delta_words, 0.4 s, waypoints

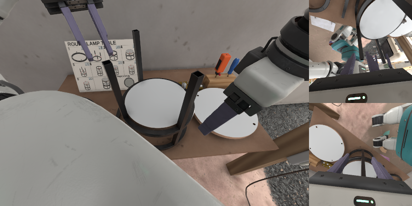R 157 240 153, -8 99 13, -84 1 -54, 90. L -143 147 294, 38 72 -59, 84 0 54, 40. Base. Head 40 50. Camera 1160, 0 77 64, 100 0 0

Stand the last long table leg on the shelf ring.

R right 0 L left 19 down 5 away 19 tipaway 6 cw 2 tipleft 2 close 3 B500500500
